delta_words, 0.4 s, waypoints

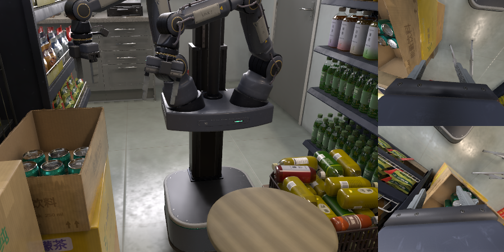R -357 307 1089, 0 100 0, 78 0 -62, 77. L -94 330 930, -18 95 -26, 96 23 16, 76. Camera 793, 0 41 91, 100 0 0

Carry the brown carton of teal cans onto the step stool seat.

R left 22 down 31 near 7 cw 21 close 9 L left 99 down 20 away 6 tipnear 7 ccw 1 tipleft 4 close 8
